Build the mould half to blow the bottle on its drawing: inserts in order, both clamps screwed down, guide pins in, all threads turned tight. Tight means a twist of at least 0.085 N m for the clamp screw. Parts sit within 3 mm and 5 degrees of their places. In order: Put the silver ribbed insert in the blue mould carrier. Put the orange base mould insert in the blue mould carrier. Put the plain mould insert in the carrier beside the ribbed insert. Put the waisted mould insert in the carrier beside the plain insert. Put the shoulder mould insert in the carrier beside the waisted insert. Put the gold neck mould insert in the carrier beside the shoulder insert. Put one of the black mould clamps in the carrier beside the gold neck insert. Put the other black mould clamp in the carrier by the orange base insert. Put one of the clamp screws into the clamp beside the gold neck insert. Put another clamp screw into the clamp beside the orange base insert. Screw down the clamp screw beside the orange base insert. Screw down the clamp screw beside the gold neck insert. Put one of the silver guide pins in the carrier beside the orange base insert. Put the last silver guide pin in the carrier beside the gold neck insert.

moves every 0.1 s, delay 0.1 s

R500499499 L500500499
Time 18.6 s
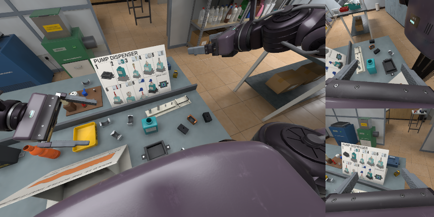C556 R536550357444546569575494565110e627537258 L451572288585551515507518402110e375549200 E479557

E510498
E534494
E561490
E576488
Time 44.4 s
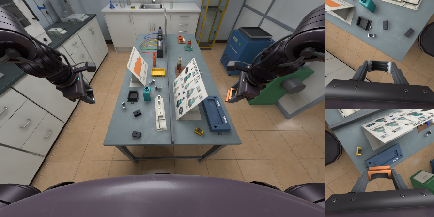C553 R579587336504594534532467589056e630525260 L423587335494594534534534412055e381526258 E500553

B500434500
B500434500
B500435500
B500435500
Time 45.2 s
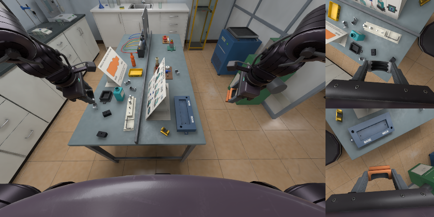C553 R579587336504594534532467589056e629525260 L423587335494594534534534412055e380526258 E500553

B501444501
B500447500
B499449500
B500452500
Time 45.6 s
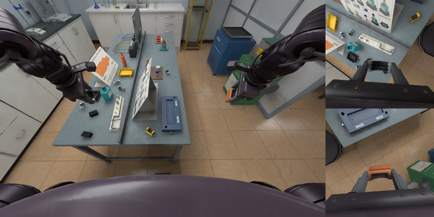C553 R579587336504594534532467589056e628525259 L423587335494594534534534412055e380526258 E500553

B500455500
B500458500
B500462500
B500466500
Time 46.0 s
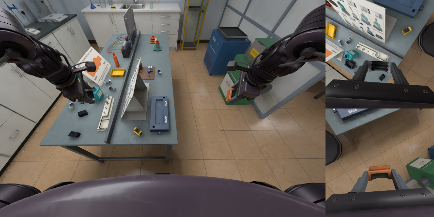C553 R578587336504594534532467589056e627525260 L423587335494594534534534412055e379526258 E500553

B500469500
B500473500
B500477500
B500481500
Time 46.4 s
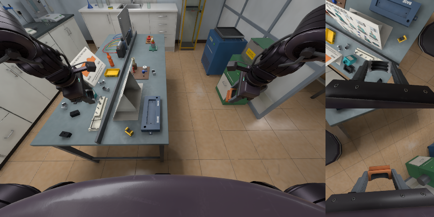C553 R578587336504594534532467589056e626525260 L423587335494594534534534412055e378526258 E500553

B500485500
B500490500
B500494500
B500497501
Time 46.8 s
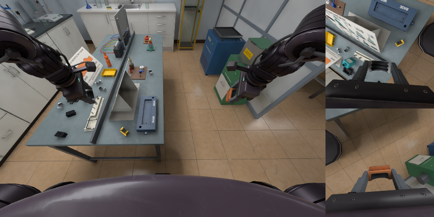C553 R578587336504594534532467589056e625525260 L423587335494594534534534412055e377526258 E500553

B500497504
B500494510
B500490517
B501485524
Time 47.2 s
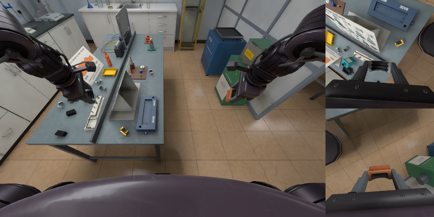C553 R579587336505594534532467589056e627525261 L423587335495594534534534412055e378526257 E500553

B501481530
B501477536
B501474541
B501471547
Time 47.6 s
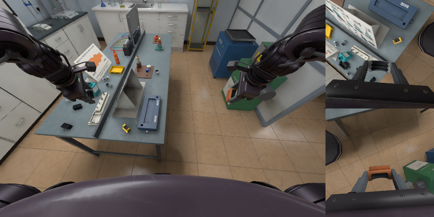C553 R579587336505594534532467589056e627525262 L423587335494594534534534412055e378526256 E500553

B501467553
B502464558
B502462562
B502459566
